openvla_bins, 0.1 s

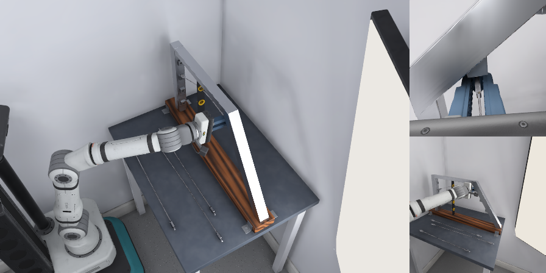R 76 -57 1334, 85 -30 43, -12 69 72, 12. Base. Camera 1322, -1 -64 -77

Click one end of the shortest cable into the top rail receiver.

128 128 128 128 128 128 1 128 128 128
